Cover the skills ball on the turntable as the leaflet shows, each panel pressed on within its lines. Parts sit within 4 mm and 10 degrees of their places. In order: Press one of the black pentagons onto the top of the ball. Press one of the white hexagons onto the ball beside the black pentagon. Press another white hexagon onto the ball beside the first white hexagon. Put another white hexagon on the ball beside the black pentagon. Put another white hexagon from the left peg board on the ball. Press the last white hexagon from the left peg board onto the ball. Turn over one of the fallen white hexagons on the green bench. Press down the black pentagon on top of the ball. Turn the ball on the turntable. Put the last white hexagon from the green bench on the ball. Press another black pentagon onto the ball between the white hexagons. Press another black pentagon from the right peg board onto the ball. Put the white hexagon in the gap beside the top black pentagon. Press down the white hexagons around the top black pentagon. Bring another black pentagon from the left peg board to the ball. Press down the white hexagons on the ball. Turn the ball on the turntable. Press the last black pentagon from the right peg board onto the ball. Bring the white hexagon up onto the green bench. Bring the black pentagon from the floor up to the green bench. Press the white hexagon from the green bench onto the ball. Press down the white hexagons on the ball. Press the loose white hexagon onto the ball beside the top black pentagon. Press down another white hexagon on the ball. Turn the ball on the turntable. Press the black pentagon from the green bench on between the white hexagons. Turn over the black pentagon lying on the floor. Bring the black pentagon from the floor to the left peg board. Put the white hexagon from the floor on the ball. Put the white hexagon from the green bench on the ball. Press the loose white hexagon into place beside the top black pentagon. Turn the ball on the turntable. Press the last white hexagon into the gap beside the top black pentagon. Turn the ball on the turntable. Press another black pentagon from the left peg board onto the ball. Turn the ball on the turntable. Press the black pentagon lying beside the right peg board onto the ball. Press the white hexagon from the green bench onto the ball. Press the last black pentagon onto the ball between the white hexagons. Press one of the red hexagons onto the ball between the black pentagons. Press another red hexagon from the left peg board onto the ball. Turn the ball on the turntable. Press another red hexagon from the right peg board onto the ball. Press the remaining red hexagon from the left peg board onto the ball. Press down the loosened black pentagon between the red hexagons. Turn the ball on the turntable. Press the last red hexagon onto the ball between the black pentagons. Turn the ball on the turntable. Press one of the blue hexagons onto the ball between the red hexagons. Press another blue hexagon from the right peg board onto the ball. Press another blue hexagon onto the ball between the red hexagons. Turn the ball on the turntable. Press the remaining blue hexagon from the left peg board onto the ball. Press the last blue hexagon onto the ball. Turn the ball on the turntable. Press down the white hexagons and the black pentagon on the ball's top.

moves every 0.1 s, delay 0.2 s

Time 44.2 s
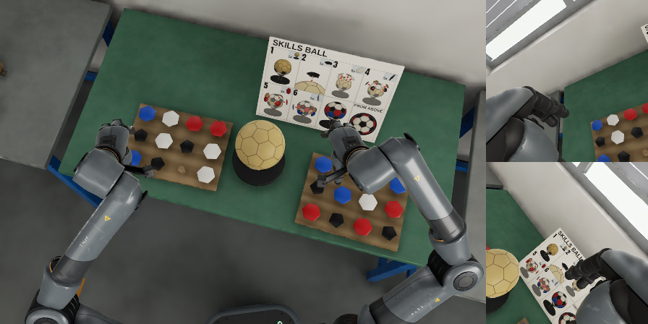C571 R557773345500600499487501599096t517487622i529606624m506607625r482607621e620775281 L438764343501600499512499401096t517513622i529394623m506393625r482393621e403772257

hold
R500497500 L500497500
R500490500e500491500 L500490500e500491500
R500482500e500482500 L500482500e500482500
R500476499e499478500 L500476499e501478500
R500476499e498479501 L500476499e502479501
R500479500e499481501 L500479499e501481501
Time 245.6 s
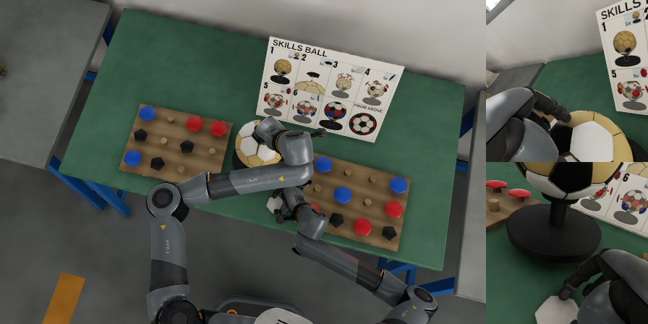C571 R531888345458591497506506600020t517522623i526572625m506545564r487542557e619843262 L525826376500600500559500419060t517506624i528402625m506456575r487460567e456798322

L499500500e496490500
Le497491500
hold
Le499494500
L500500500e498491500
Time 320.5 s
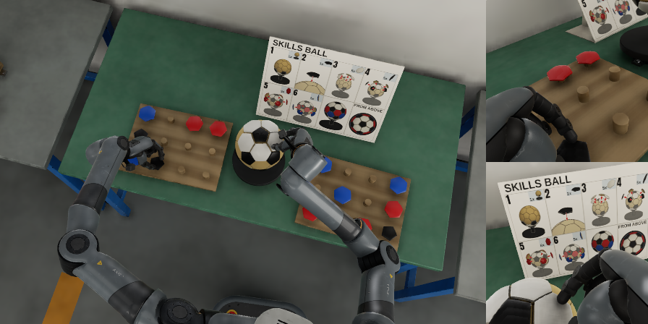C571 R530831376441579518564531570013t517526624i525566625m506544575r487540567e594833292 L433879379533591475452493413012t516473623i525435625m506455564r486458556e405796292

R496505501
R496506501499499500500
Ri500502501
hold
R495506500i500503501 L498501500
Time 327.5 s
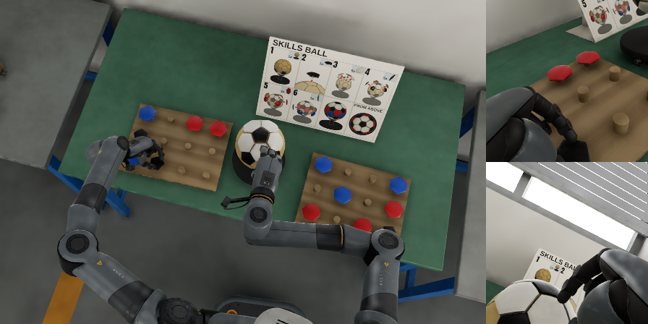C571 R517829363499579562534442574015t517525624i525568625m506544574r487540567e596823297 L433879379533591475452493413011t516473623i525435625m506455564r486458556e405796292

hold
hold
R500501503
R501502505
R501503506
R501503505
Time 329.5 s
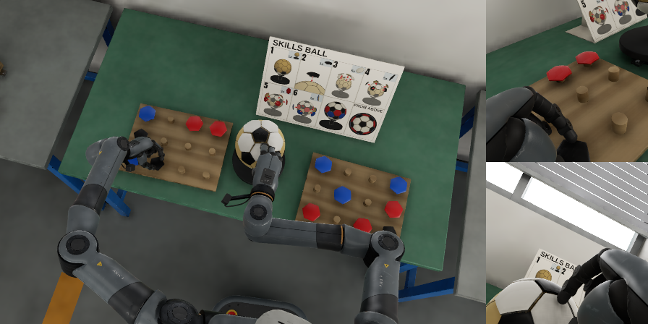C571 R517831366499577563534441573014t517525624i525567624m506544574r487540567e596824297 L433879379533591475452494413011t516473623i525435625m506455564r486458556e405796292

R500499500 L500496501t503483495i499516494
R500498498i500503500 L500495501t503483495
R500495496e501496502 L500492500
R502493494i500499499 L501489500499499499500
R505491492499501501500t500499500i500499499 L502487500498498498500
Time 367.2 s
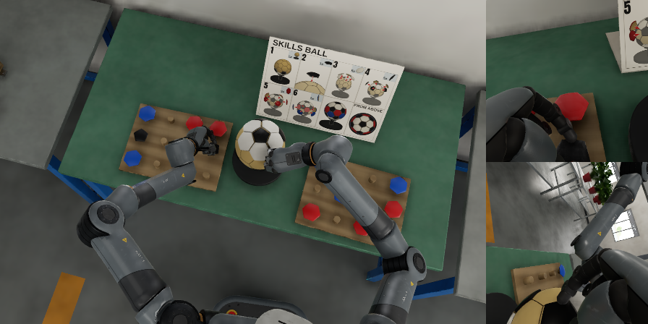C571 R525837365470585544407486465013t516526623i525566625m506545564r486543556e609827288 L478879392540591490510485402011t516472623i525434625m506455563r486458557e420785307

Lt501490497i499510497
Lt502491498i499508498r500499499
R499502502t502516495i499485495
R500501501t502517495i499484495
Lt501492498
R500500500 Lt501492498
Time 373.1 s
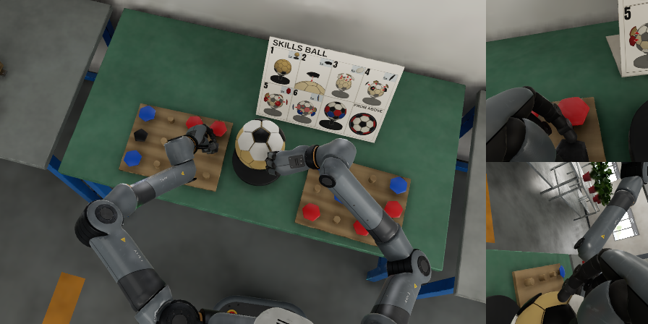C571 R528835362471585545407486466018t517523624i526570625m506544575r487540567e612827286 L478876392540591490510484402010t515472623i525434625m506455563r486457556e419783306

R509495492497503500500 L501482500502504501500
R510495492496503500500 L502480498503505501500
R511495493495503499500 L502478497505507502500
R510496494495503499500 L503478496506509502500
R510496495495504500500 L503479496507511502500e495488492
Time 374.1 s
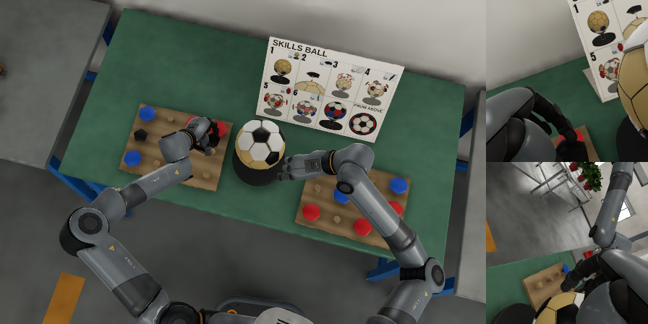C571 R539831355476591533404482480041t517507624i527585625m506544575r487540567e620825281 L480856390532595496483502401010t515472623i525434625m506455563r486457556e414773300

R512497496494504499500 L504483492507511502500
R513497496495504499500 L504483492507512502500
R513497496495503500500 L504484492507512503500
R514498495495503500500 L505484491507511502500
R514498496495504500500 L505485491507511502500
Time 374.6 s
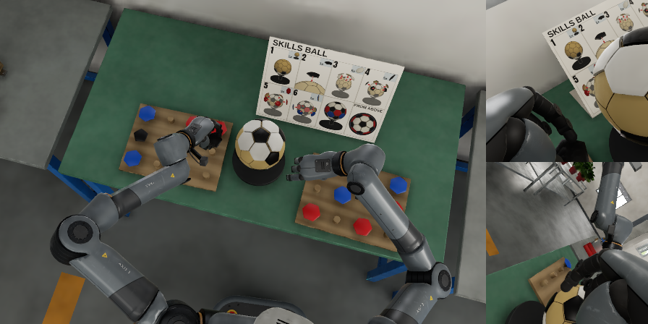C571 R546829352479594526402481490041t517507624i527585625m506544575r487540567e623824278 L482846386528596503462514408010t515472623i525434625m506455563r486457556e411769294

R513498496495504500500 L504486491507511502500
R513499496495504499500 L504487491507510502500
R513499496495504499500 L504488492506509502500e496497492
R514499497495503500500 L504490493505508502500e497498494
R514499497494503500500 L504491493504508502500e496500494
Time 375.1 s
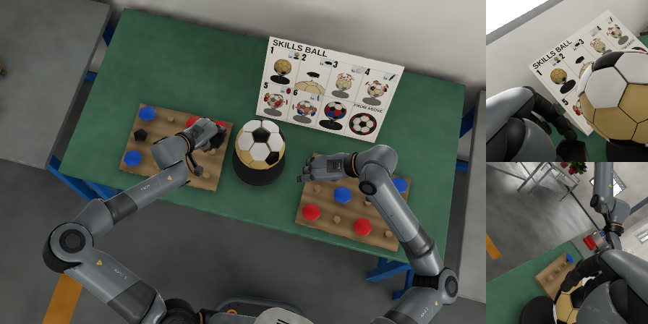C571 R553828349481596518402481499041t517507624i527585625m506544575r487540567e627822275 L484838381525596512444524421010t515472623i525434625m506455563r486457556e409765289

R514499497494504500500 L504491494504508502500
R514499497495504500500 L503492493504507502500
R514500496495504499500 L503492493505507502500
R513500496495504499500 L504492493505507502500
R513499497495504500500 L504493493505507501500
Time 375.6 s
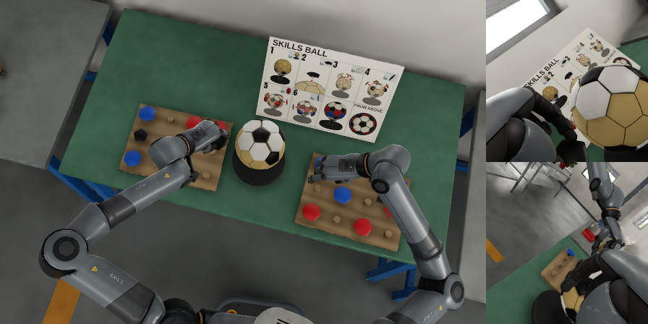C571 R561828348482598509402481507041t517507624i527585625m506544575r487540567e630821272 L486833377524596516432528432010t515472623i525434625m506455563r486457556e407764286

R514500497495503500500 L504492493505508501500
R514501497495503500500 L504492492505509502500
R513501497495504500500 L504492492506509503500
R513500497495504500500 L504492492506509502500
R513501497494504500500 L505493491506510502500
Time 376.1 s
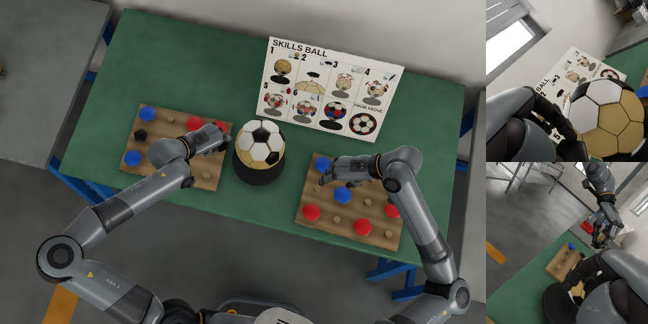C571 R569828345482598501403482516041t517507624i527585625m506544575r487540567e632820269 L488829374524594523422532447010t515472623i525434625m506455563r486457556e405765283

R513502497494504499500 L505493492506511502500
R513502498495504499500 L505493492506511503500
R512502498495504500500 L505493492507511503500
R511502497495503500500 L506494491507511502500
R511502497495503500500 L506495491507511502500
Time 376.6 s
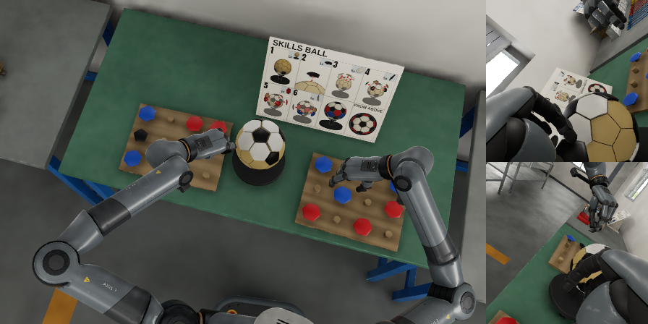C571 R576829344483598493404485525041t517507624i527585625m506544575r487540567e634818267 L491825369525592530412534467010t515472623i525434625m506455563r486457556e404766281

R511503498495504499500 L505496492507511503500
R510503498494504499500 L505497493507511503500
R510504497494504500500 L505498494507511502500
R509504497495504500500 L506499494507511502500
R509504497495504500500 L506500494507512503500
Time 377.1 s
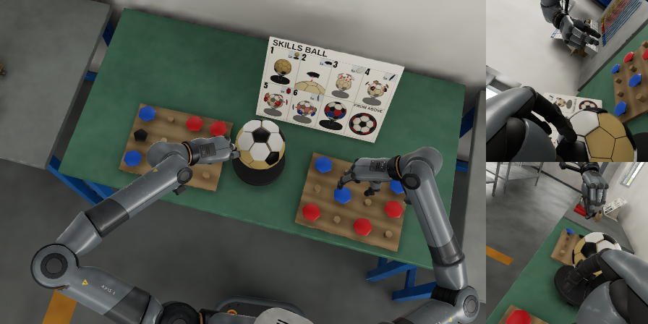C571 R582830342482597484406489533041t517507624i527585625m506544575r487540567e636817265 L494822365528589537406533492010t515472623i525434625m506455563r486457556e403767280

R508504497495504500500 L506500495507512503500
R508504498495504499500 L505501495506511503500
R507504498495504499500 L505502496507511503500
R506505498495503500500 L505504497507511502500
R505506498495503500500 L505505498507511502500
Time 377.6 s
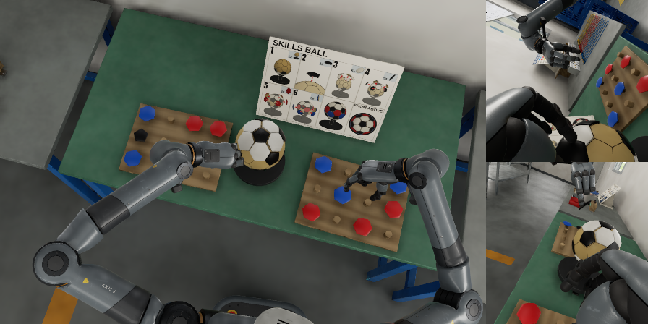C571 R586833340481595476409493541041t517507624i527585625m506544575r487540567e637817263 L497822362532585542405528517010t515472623i525434625m506455563r486457556e403769282

R505506497494504500500 L505506498507511502500e504501508
R504507497494504500500 L506506499507511503500
R503507497495504500500 L506507500506510503500
R502507497496503499500 L505508501505509502500
R501507497497502499500 L504508502504507501500
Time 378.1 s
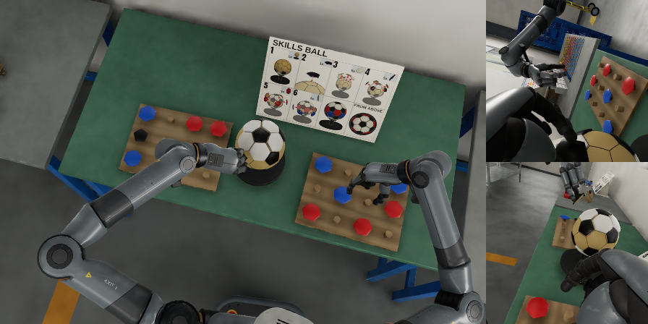C571 R589836339479592467412497548041t517507624i527585625m506544575r487540567e637816261 L500825361538580546410519540010t515472623i525434625m506455563r486457556e405770286

R500506497498502500500 L504510502504505501500
R500505498 L504509502503504501500
R500504498 L503508502
R500503499 L502505502
hold
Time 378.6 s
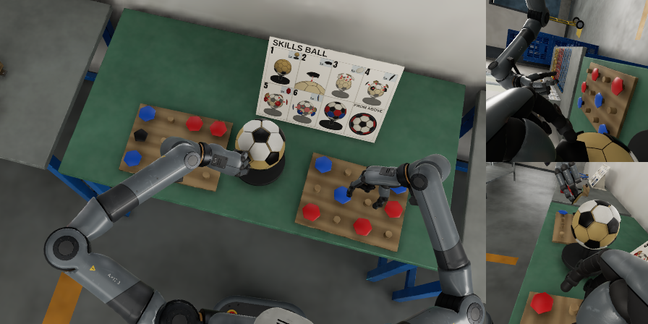C571 R589839337478591464414500551041t517507624i527585625m506544575r487540567e638817260 L503830362542578547415515551010t515472623i525434625m506455563r486457556e407773290

hold
hold
L501503501498500502500t503486497i499513496
L502507502496499504500t503488497i499511496
L502509503495499505500t503490498i499510497
L502508503495499504500t503492498i500508498
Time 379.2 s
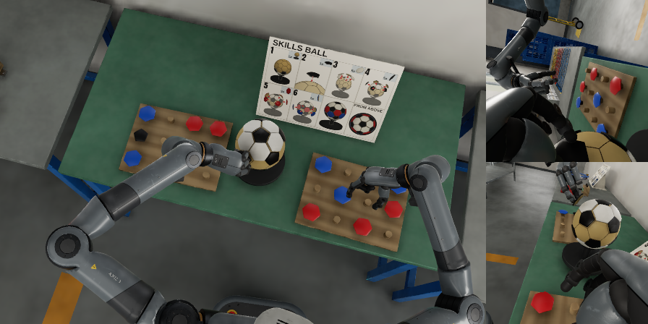C571 R589840337478591464414500551041t517507624i527585625m506544575r487540567e638818259 L503832363541579546415514550010t515472623i525434625m506455563r486457556e407774292

L502507502495499504500i500507498
L502506502496499503500t502493498
L502505503i500506498
L502504503i500507498
L502502502t502491498i499509497
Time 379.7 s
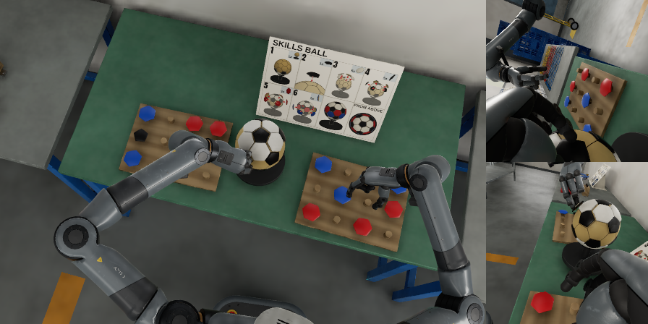C571 R589840337478591464414500551041t517507624i527585625m506544575r487540567e638818259 L504836364534585540413512548011t516472623i525434625m506455563r486457556e411774296

L502501502t502488497i499512496
Lt502486497i499514496
hold
Lt503486496
Lt502488496i499512496
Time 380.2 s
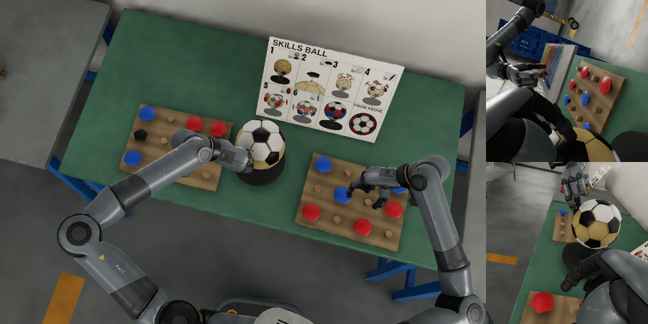C571 R589840337478591464414500551041t517507624i527585625m506544575r487540567e638818259 L505837365533586539413512547010t516472623i525434625m506455563r486457556e412775298

Lt502491497i499509497
Lt502493498i500507498
Lt502494499
L501500501t501496499i500503499m500500502r500501503
Lt501501500i500499500m500500506r500501505
L502501502t500504501i500497501m500503509r500503508
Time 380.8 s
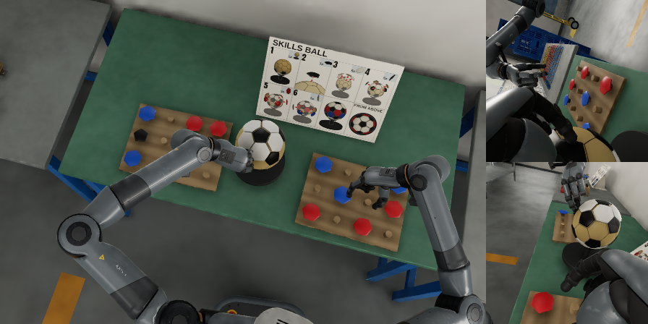C571 R589840337478591464414500551041t517507624i527585625m506544575r487540567e638818259 L505837365533586539413512547009t516471623i525435624m506455563r486457556e412775298

R500500500 Li500496501m500501508r500501506
L502502503t500505501m500500506r500501505
Li500495501r500501503e504496503
L502502503t500504500r500501502
Li501494501
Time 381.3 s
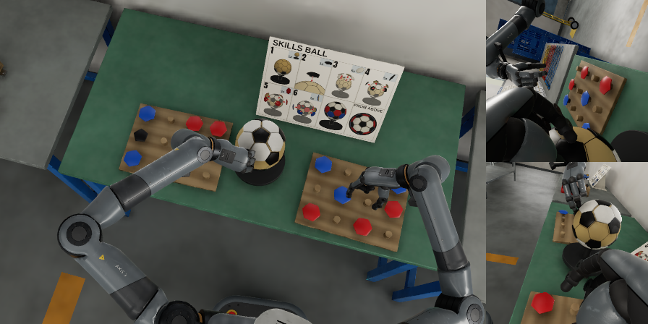C571 R589840337479591464414500551041t517507624i527585625m506544575r487540567e638818259 L505837366533586539413512547012t517474624i525435624m506457573r487459565e412775298

hold
Lt500499500
Li500495501
Lt500498500
L503502503
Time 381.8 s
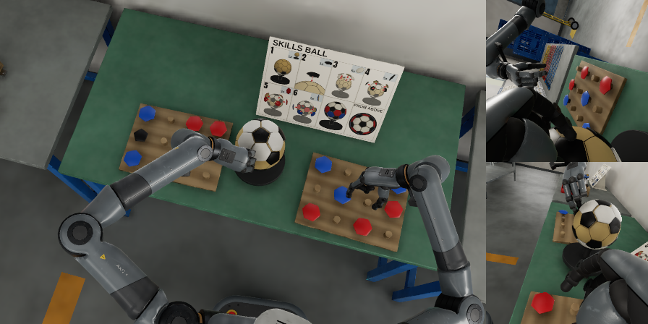C571 R589840337479591464414500551041t517507624i527585625m506544575r487540567e638818259 L505837366534586539413512548017t517478624i525432625m506456575r487460566e413774298

L503503504
hold
R501501502499500500500 Li500498501
R501501502
Li500499501
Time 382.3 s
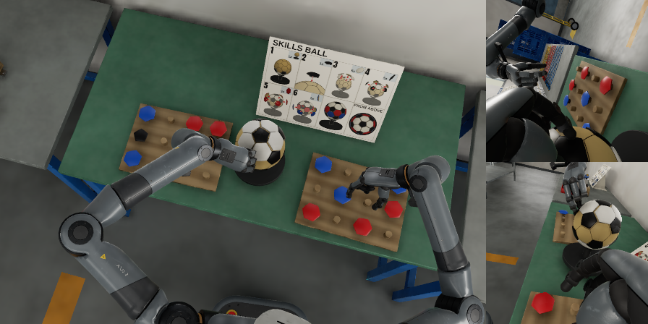C571 R589840337479591465414500551041t517507624i527585625m506544575r487540567e638818259 L506837366534586539413512548016t517476624i526430625m506456575r487460566e413774299

L502502503i500499500
L501502502
L499501500i500499500
L498499499i500499500
L498499498i500501500
hold
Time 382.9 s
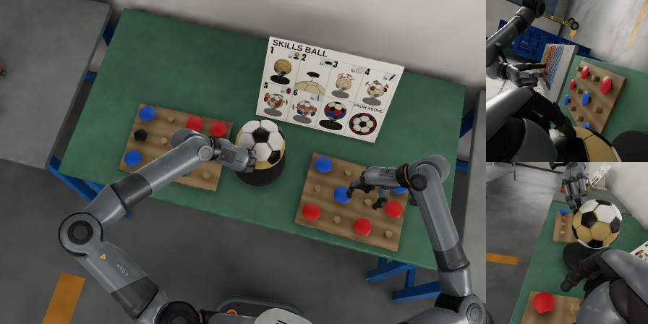C571 R589840337479591464414500551041t517507624i527585625m506544575r487540567e638818260 L506837366534586539413512548017t517476624i526429625m506456575r487460566e413774298

Li500502500
hold
R499500500 L499500499
Li500502499
R500500500 Li500503499
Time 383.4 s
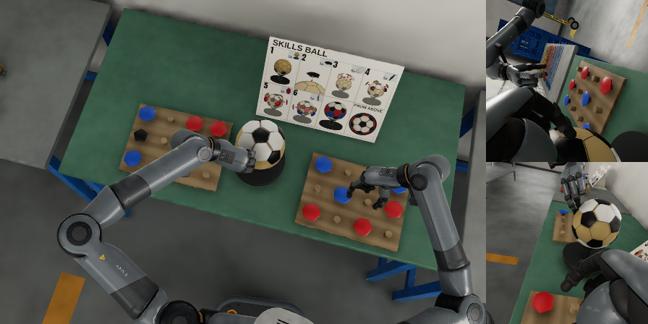C571 R589840337478591464414500551041t517507624i527585625m506544575r487540567e638818260 L505837365533586539413512547016t517476624i526430625m506456575r487460566e412773297

L500499499i500501500
hold
Li500499500
hold
hold
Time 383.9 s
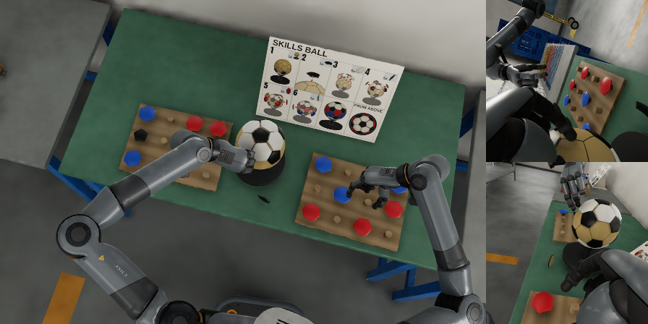C571 R589840337479591464414500551041t517507624i527585625m506544575r487540567e638818260 L505837365533586540413512547015t517476624i525432625m506456575r487460566e412773297

hold
hold
hold
hold
hold
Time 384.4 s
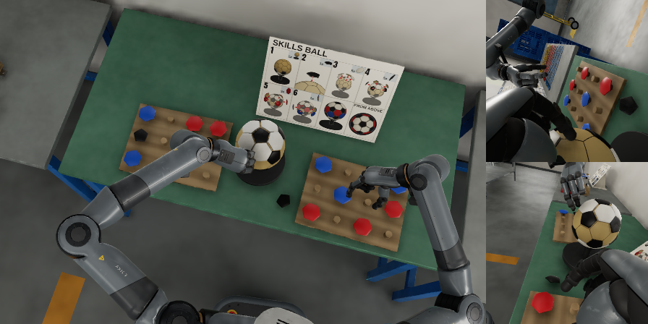C571 R589840337479591464414500551041t517507624i527585625m506544575r487540567e638818260 L505837365533586540413512547016t517476624i525431625m506456575r487460566e412773297

hold
hold
R501495501t500503500i500497500 L498499498t500501500i500499500
R501491504500501500500t500509500i499491500 L497498496
R498488509500505499500t500511500i499489500 L495496495
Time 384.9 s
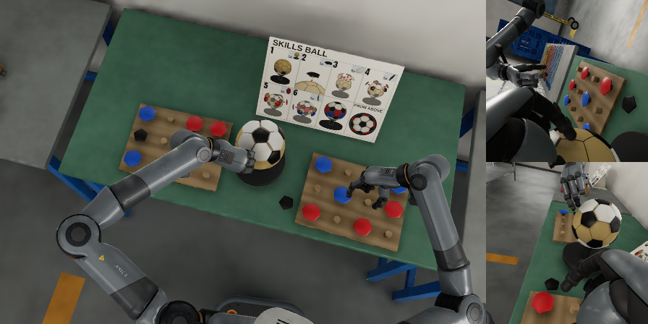C571 R589840337479591464414500551041t517507624i527585625m506544575r487540567e638818260 L505837365533586540413512547016t517476624i526431625m506456575r487460566e412773297

R494489513500509499500t500509500i499489500 L491493494498499501500t500501500
R485496516500513498500t500508500i500494500 L486490494494496502500
R476506518500516498500t500497500e499500502 L481487496491494502500t500503500i500497500
R469516518500517498500t500503499i499492498m500500499r500500499 L474484502487491503500t500508500i501492500
R464526516500517497500t500501500i500498500m500499500r500499500 L469482507483489504500t500513500i501487500
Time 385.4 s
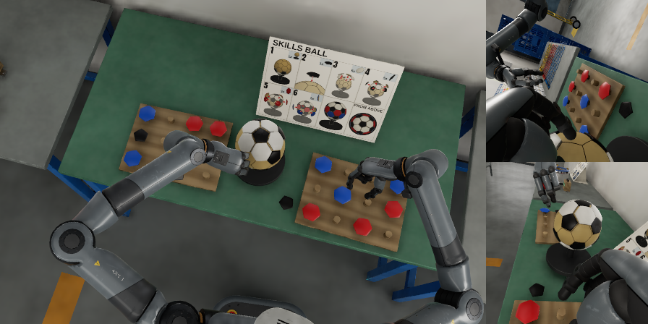C571 R585836344475591467423503564022t517520624i526572625m506544575r487540567e637816263 L500833362530588536411513543017t517477624i526430625m506456575r487460566e409772293

R463532512500516498500t500505500i500499500m500500501r500499500 L463482514480488505500t500513500i501488500
R464535509500514498500t500503500i500498500m500500501r500500501 L458481521479487505500i501492500
R465538506501512498500t500510498i499490497m500500498r500501498 L456483525478486505500e512496514
R466539504501512499500t500501500i500501500m500500499r500501500 L456486528478485505500
R468540501501512499500 L460489527478486506500
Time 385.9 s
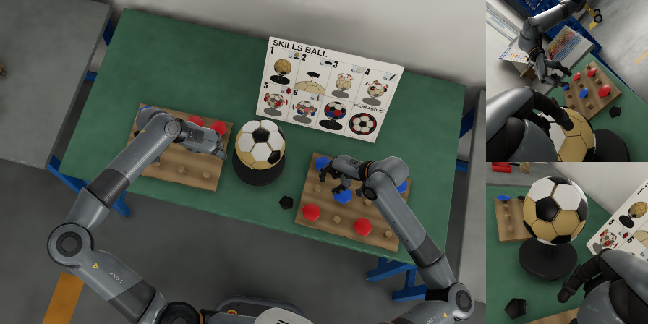C571 R566851351471592474445507583017t517522624i525567625m506544575r487540567e634821265 L479824368518598509403516517039t517492624i527416625m506456575r487460566e409769292

R470541498500511499500m500500501 L464494525478486506500
R473538496500509499500 L472500520480487505500
R477534494501508499500 L479505514483489505500e520515522
R482528494501505499500 L486508508486491504500e514518516
R486522494500503499500 L492510503489493503500
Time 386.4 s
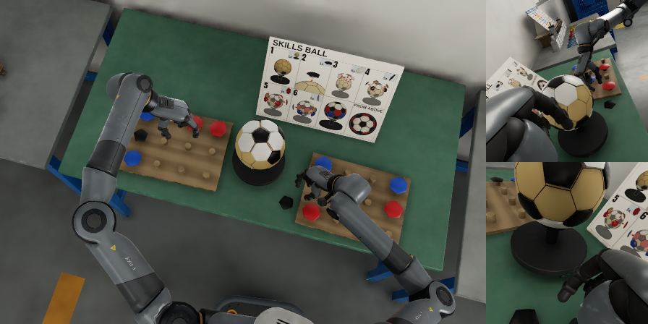C571 R550872351468593479462508592017t517523624i526569625m506544575r487541567e627833265 L460820380511596473401508487040t517493624i527415625m506456575r487460566e420771305

R491516496 L496510500493495502500
R495510497 L499510498496497502500
R498505498 L500506498
R499501499
hold
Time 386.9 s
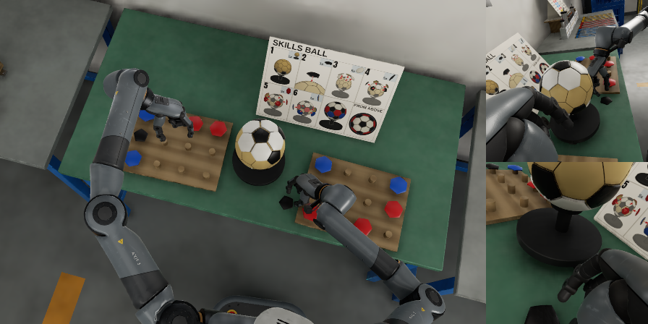C571 R544882349469593481466508594017t517523624i526569625m506544575r487541567e623839263 L457825380510591459403500476040t517493624i527415625m506456575r487460566e425777310

hold
R496503498500500502500 L500500500
R492507496500500503500
R492508495500500503500
R493508496500500503500
R496507498
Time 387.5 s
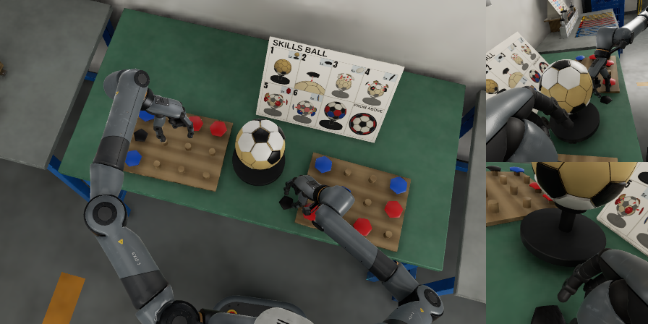C571 R542883348466592481466507594017t517523624i526569625m506544575r487541567e622840263 L457825380510591459403500477040t517493624i527415625m506456575r487460566e425777310

R499506499
hold
hold
hold
R500500500
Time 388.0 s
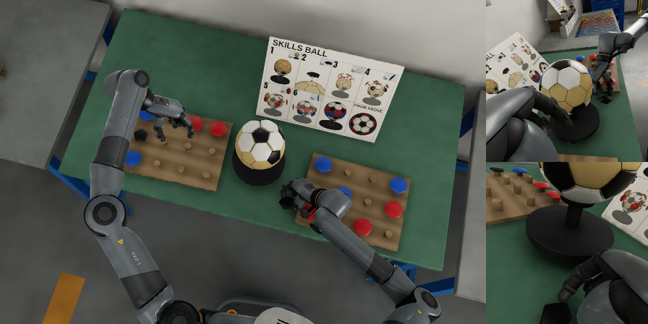C571 R540887347464591481466506594017t517523624i526569625m506544575r487541567e621842261 L457825380510591460403500477040t517493624i527415625m506456575r487460566e425777310

R500501500
R500502500
R500502500
R500502500
R500502500
R500502500
hold
